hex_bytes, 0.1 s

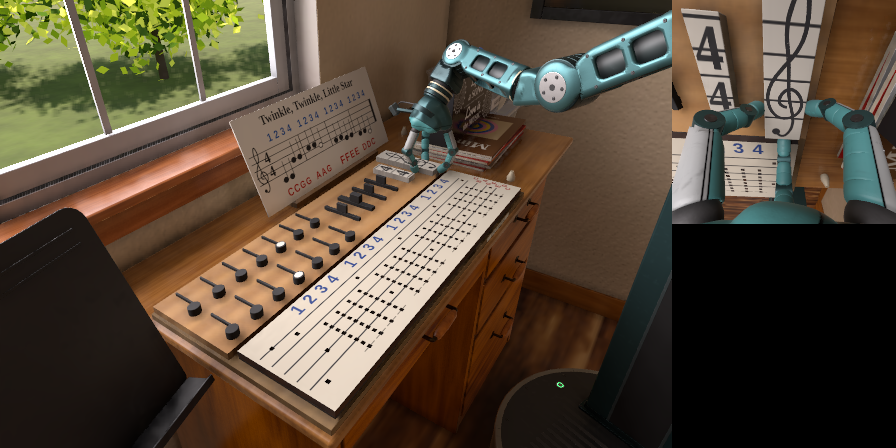R 203 486 1030, 0 100 0, 88 0 47, 53, tips 0 -34 153, 31 18 152, -29 17 152. Base. Camera 528, -2 53 85, 100 3 0

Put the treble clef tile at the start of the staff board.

8008007F3800800800C5F8008717BE77E7A57A687D7BA7A6800800800
